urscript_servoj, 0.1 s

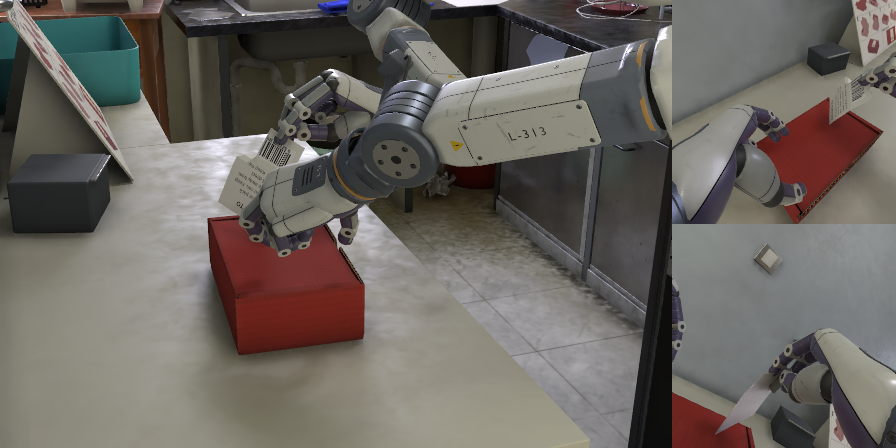R joints 39 22 -97 104 -60 -95 100, 497 -19 955, 87 -4 -50, 50 -2 87, 0, tips 17 59 117, 28 56 126, 5 44 119, -10 43 56, -22 42 51. L joints 52 56 -81 99 87 -24 19, 513 137 903, -19 -53 -83, -93 37 -3, 64, tips 15 -7 124, 23 -87 125, 6 -86 125, -9 -40 66, -21 -39 60. Torso joints 788. Base. Camera 733 1047 1311, -24 -89 -39, -96 27 0
servoj([0.6730, 0.3866, -1.7006, 1.8218, -1.0524, -1.6562, 1.7453]) # right
rq_move(255) # right
set_thumb([0.017, 0.059, 0.117]) # right
set_index([0.028, 0.056, 0.126]) # right
set_middle([0.005, 0.044, 0.119]) # right
set_ring([-0.010, 0.043, 0.056]) # right
set_little([-0.022, 0.042, 0.051]) # right
servoj([0.9040, 0.9695, -1.4085, 1.7302, 1.5207, -0.4190, 0.3297]) # left
rq_move(85) # left
set_thumb([0.015, -0.007, 0.124]) # left
set_index([0.023, -0.087, 0.125]) # left
set_middle([0.006, -0.086, 0.125]) # left
set_ring([-0.009, -0.040, 0.066]) # left
set_little([-0.021, -0.039, 0.060]) # left
set_torso([0.788])
set_base([0.000, 0.000, 0.0000])

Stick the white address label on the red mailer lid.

servoj([0.6840, 0.2871, -1.6871, 1.7326, -1.0308, -1.6303, 1.7350]) # right
set_thumb([0.019, 0.072, 0.108]) # right
set_index([0.020, 0.038, 0.118]) # right
set_middle([0.005, 0.042, 0.118]) # right
set_little([-0.021, 0.042, 0.051]) # right
servoj([0.9046, 0.9706, -1.4079, 1.7316, 1.5218, -0.4197, 0.3300]) # left
rq_move(84) # left
set_little([-0.021, -0.039, 0.059]) # left
set_base([0.000, 0.000, 0.0001])
